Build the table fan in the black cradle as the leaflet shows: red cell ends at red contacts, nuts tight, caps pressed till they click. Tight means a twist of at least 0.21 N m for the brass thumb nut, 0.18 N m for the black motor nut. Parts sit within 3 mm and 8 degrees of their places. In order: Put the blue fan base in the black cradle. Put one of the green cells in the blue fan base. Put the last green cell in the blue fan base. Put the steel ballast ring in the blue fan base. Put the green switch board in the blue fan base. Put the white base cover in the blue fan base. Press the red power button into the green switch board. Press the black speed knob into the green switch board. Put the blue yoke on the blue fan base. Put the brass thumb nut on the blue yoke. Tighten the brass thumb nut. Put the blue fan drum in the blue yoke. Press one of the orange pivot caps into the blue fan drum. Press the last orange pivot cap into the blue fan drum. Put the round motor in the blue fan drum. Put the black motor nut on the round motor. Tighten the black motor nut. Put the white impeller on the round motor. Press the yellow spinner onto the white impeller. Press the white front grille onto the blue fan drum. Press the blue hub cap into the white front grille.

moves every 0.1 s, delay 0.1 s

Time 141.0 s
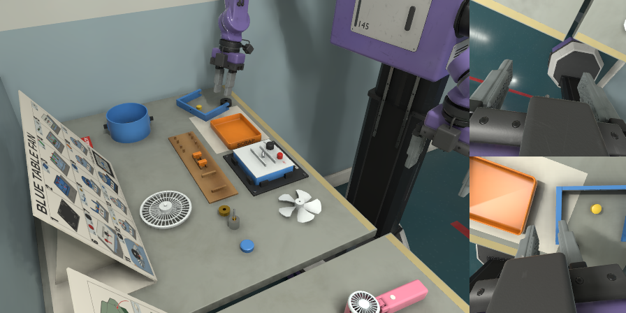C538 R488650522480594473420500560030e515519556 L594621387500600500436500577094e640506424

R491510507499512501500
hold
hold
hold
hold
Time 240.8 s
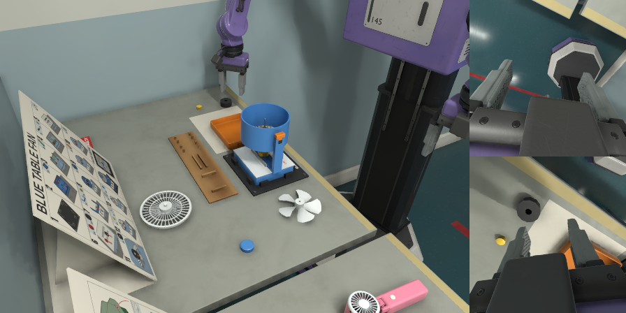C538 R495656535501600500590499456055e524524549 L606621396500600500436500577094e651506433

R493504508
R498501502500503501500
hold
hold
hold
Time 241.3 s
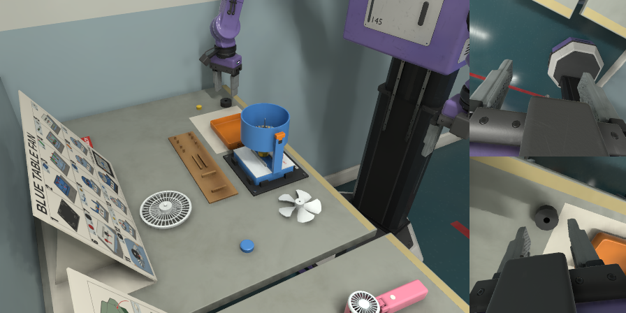C538 R492657538500600500584500445055e523525549 L606621396500600500436500577094e651506433

R499508500
R499516501
R499522501
R498524501
R499522500
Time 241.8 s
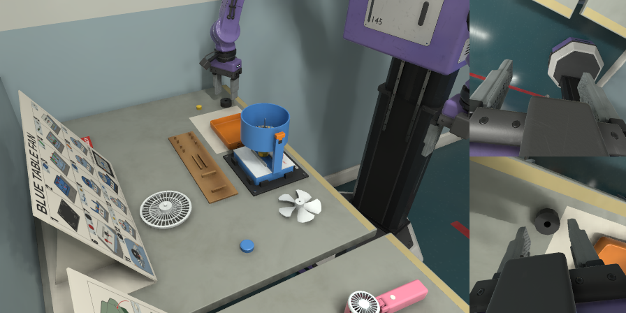C538 R491662538500600500584500445055e519530548 L606621396500600500436500577094e651506433

R500519500
R500512500
hold
hold
hold
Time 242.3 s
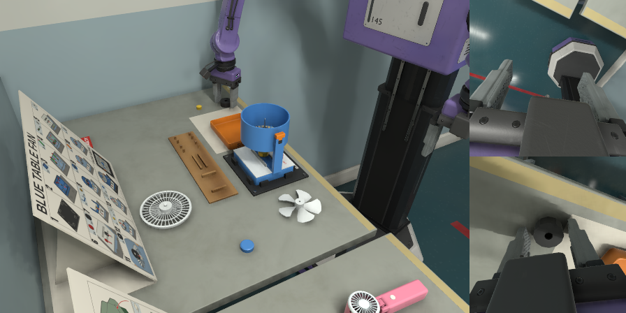C538 R491669538500600500584500446055e517534547 L606621396500600500436500577094e651506433

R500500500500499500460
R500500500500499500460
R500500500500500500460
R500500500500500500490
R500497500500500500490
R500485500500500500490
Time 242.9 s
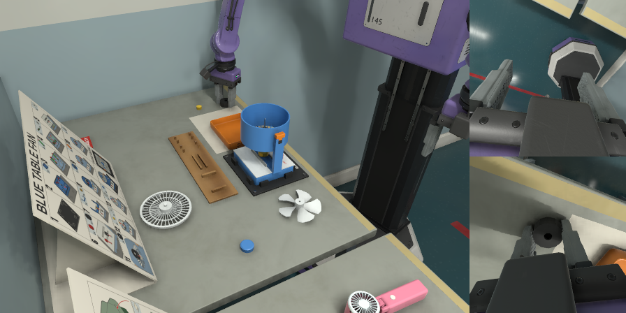C538 R491669538500600500584500446039e517534547 L606621396500600500436500577094e651506433

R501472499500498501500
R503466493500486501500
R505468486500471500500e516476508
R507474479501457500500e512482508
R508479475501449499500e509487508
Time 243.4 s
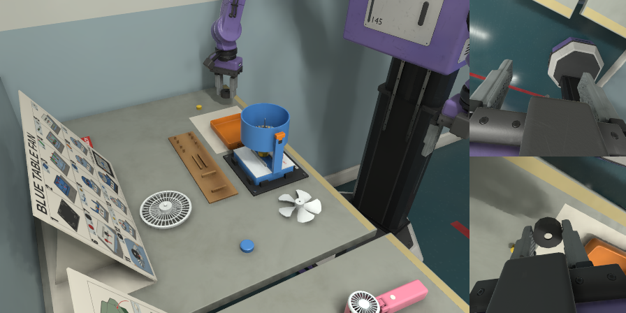C538 R493657534499600500596501471039e523525549 L606621396500600500436500577094e651506433

R508482473500445499500
R508484472500444500500
R509484471500443500500
R510484471500443500500e501496511
R509483471500443500500e499499515
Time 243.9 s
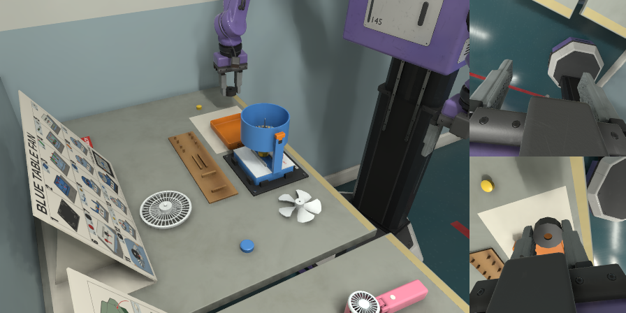C538 R496649522499600500586500551039e525521552 L606621396500600500436500577094e651506433

R509484472500443500500e497501517
R508484472500443500500e495504516
R509484472500443500500e494506515
R509483472500444500500e493507514
R509484472500444500500e492509512
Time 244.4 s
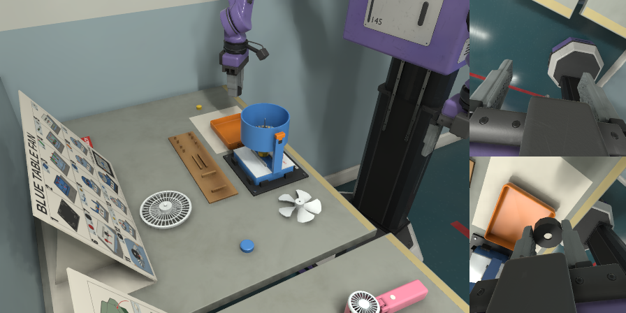C538 R500642510499600500519500598039e523523559 L606621396500600500436500577094e651506433

R508484471500443500500e491511510
R508484471501443500500e490513507
R509484472501443500500
R509483472500443500500
R509484472500443499500
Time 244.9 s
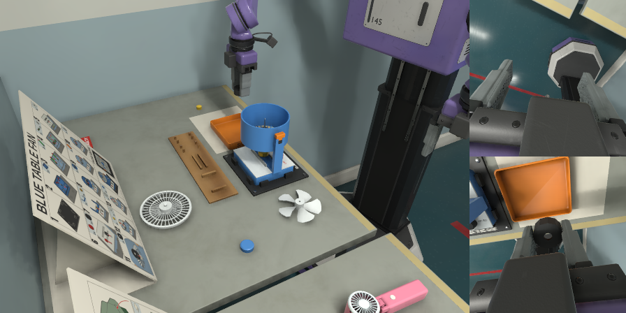C538 R504636498499600500439499579039e520527561 L606621396500600500436500577094e651506433

R509484471500443499500e490514498
R509484471500443500500e490515496
R509484472500443500500e491514494
R509484472500443500500e493513491
R509484472500443500500e493513489
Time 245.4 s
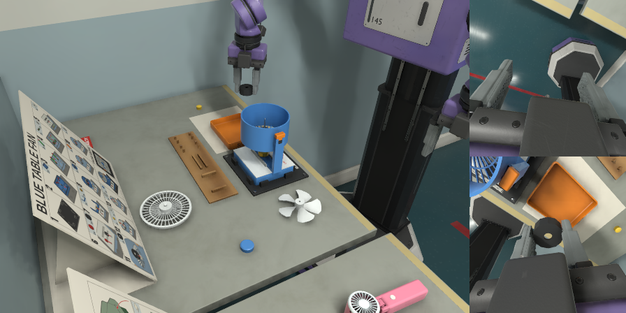C538 R508629486500600500400500507039e516533559 L606621396500600500436500577094e651506433

R509484471500443500500e494512487
R509484471500443500500e494512486
R509487472500443500500e495513484
R509490472500443500500e495514482
R509493472500443500500e496515481
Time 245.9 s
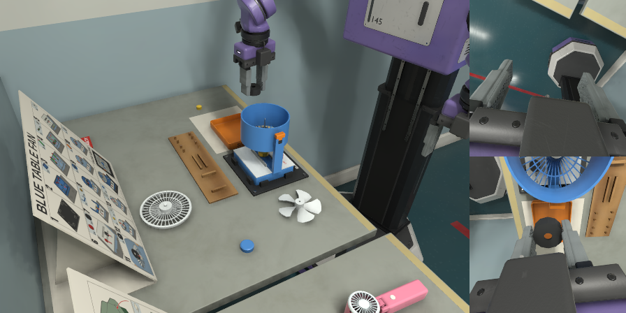C538 R512623474500600501429500430039e514539553 L606621396500600500436500577094e651506433

R509495471500443500500e496517480
R509497471500443500500
R509498471500443500500
R509498472499443500500
R509499472499443500500e499520479
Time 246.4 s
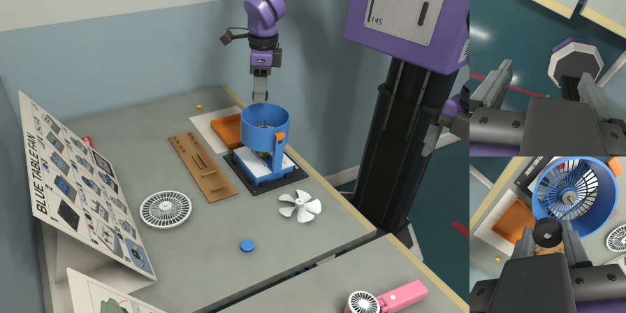C538 R516621462499600501505501400039e513545543 L606621396500600500436500577094e651506433

R508504475499449500500e499522480
R507511479500457500500
R504517486500471500500
R502519492500483500500
R501514496499492500500
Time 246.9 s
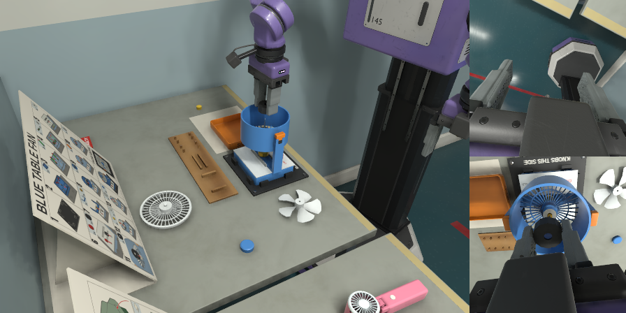C538 R519626454499600501559501419039e513553536 L606621396500600500436500577094e651506433

R501508499
hold
hold
hold
R499509501
R498518501501501499500
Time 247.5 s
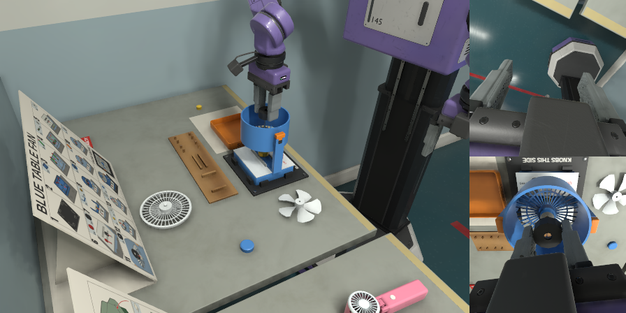C538 R519628454500600500561500421039e513555535 L606621396500600500436500577094e651506433

R498522501
R499520500
R500513500
hold
hold
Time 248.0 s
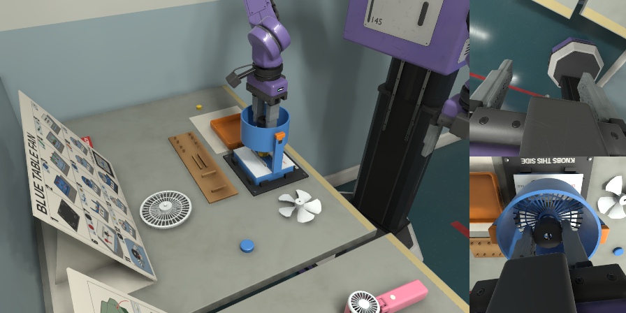C538 R518635454501600501560500420039e512558534 L606621396500600500436500577094e651506433

R500500501
hold
hold
R499501500
R499502500499500501500
R499504500e499504500
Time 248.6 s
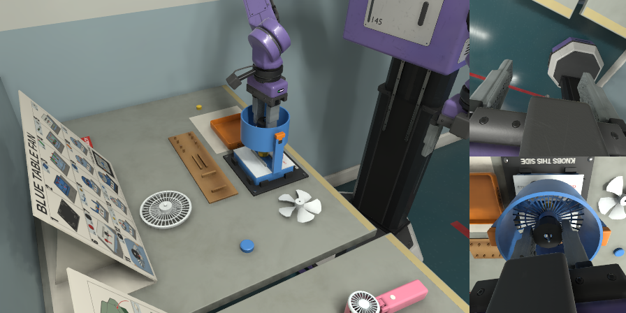C538 R518636454500600501560500420039e512558534 L606621396500600500436500577094e651506433

R500505500e499505500
R500506500e499506500
R500506500
R500506500
R500505500
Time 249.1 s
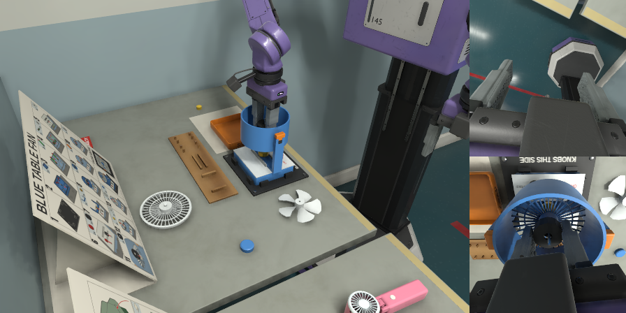C538 R518638454500600500560500420039e512560534 L606621396500600500436500577094e651506433

R500505500
R500506500
R500505500
hold
hold
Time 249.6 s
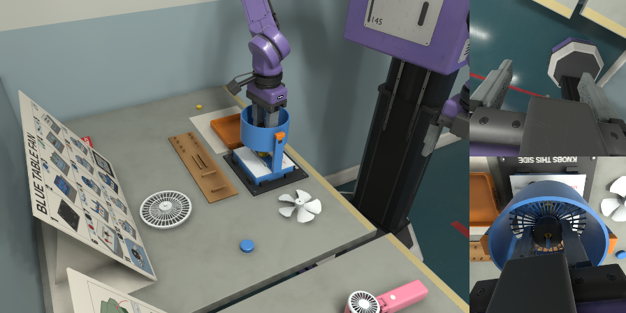C538 R518640454500600500560500420039e512561534 L606621396500600500436500577094e651506433

hold
R500502501500516499500
R500501501500533499500
R500501501500550499500e503489496
R500501501500560500500
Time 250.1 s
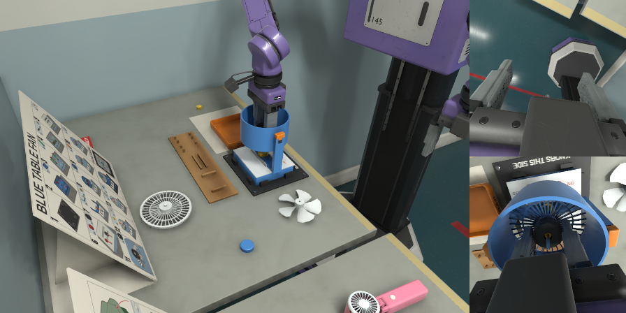C538 R518640454500600500534500406039e513558533 L606621396500600500436500577094e651506433

R500501501500566500500e505486494
R500501501501568500500
R500501501501568500500
R500501501501568500500e509482492
R500501501500568500500
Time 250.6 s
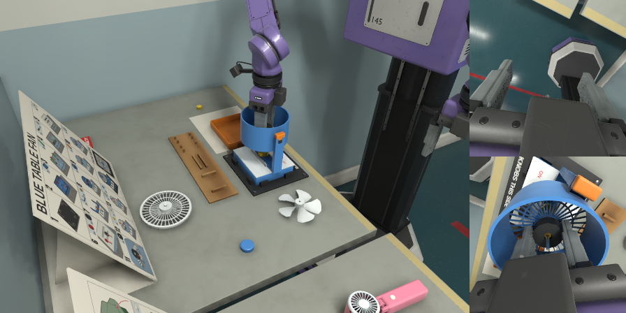C538 R518640454500600500440500420039e516551531 L606621396500600500436500577094e651506433

R500501501500568500500
R500501501501568500500e512482490
R500501501501568500500
R500501500501568500500
R500501500500568500500e515483488
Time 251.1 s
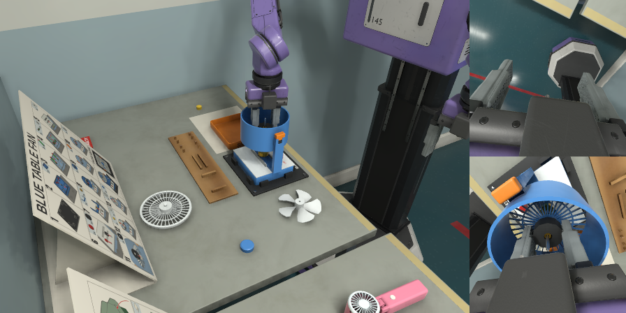C538 R518640454500600500400500507039e521543527 L606621396500600500436500577094e651506433

R500501500500568500500
R500501500500568500500
R500501500501568500500e519485486
R500501500501568500500
R500501500500568500500
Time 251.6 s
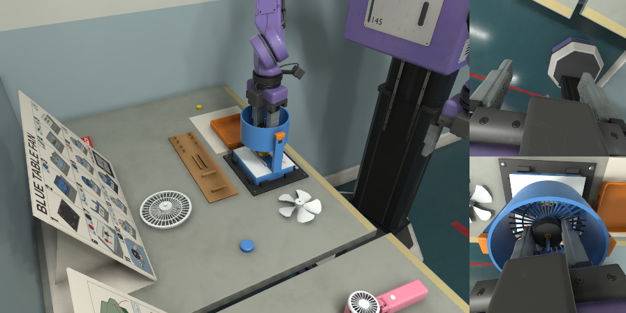C538 R519640454500600500452500588039e529536521 L606621396500600500436500577094e651506433

R500501500500568500500e521488485
R500501500500568500500
R499501500500568500500
R499501500500568500500e523493485
R499501500500566500500
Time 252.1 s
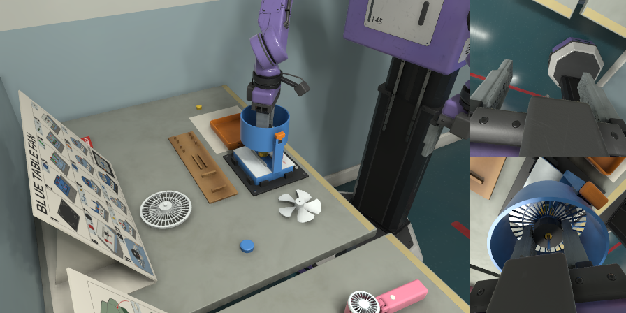C538 R518640454501600500549500587039e539531515 L606621396500600500436500577094e651506433

R499501500500560500500
R499501500500550501500
R499501500500532501500
R500501501500516500500
hold
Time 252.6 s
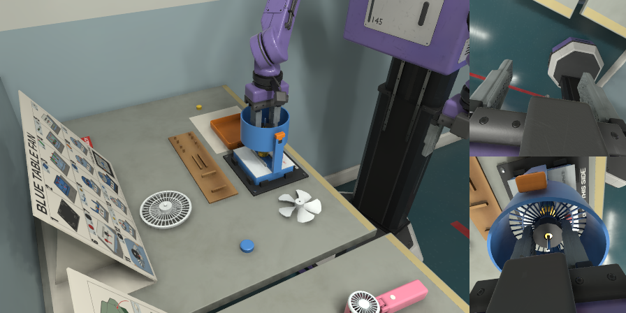C538 R518640454500600500592500540039e546530511 L606621396500600500436500577094e651506433

hold
hold
R500500500500500500500
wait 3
R500500501500500500511
hold
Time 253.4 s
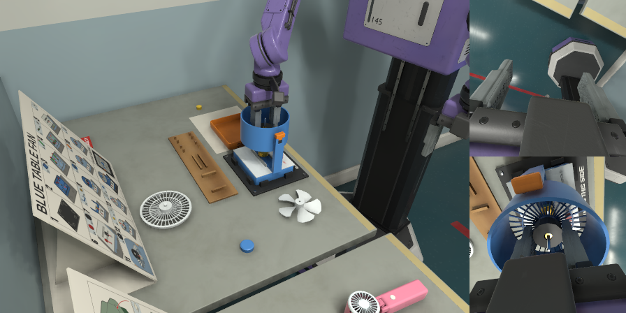C538 R518640454500600500592500539040e546530511 L606621396500600500436500577094e651506433

R500500500500499500500
R500500500500486500500
R500501500500470500500
R500501500500453500500
R500501500500442500500
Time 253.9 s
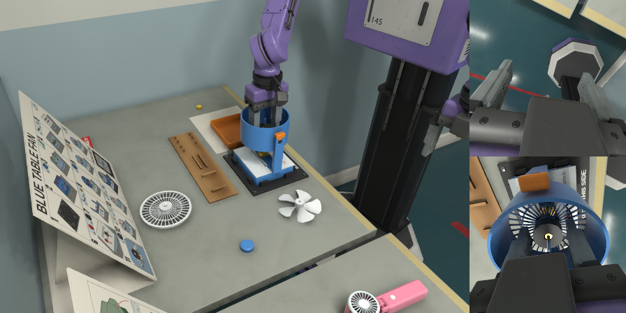C538 R518640454500600500582500557050e543530512 L606621396500600500436500577094e651506433

R500500500500436500500e476506514
R499500500500434500500
R499500500500433500500
R500500500500432500500
R500500500500432500500e476513516
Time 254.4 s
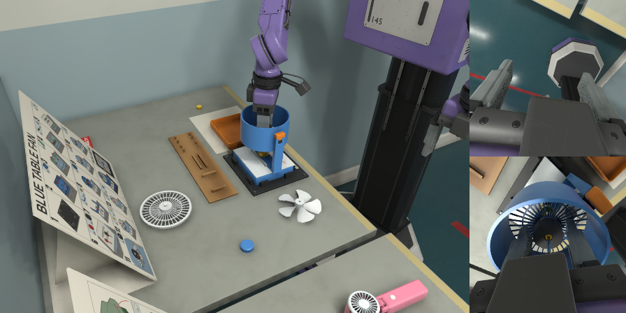C538 R518640454500600500502500600050e534533518 L606621396500600500436500577094e651506433

R500500501500432500500
R500500501500432499500
R500500500500432499500
R500499500500432500500e480518514
R500500500500433500500
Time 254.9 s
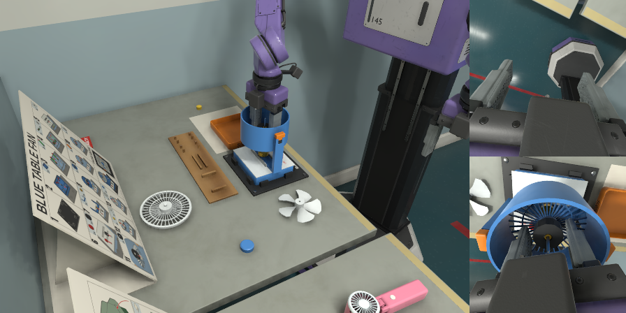C538 R518640454500600500417500555050e524540524 L606621396500600500436500577094e651506433

R500500500500433500500
R500500500500433500500
R500500500500432500500e486519511
R500500500500432500500
R499500500500432500500
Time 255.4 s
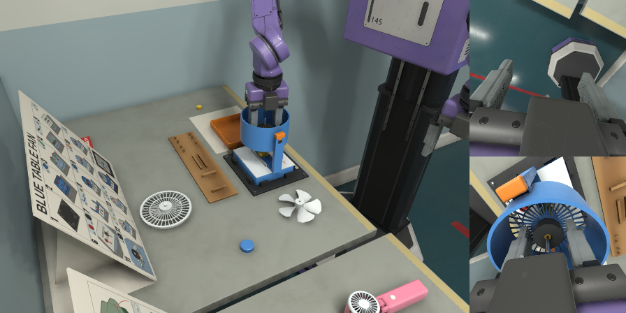C538 R518640454500600501408500460050e518548529 L606621396500600500436500577094e651506433

R499500500500432500500e489520510
R500500501500432500500
R500500501500432500500
R500500500500432500500e492520508
R500500500500433499500
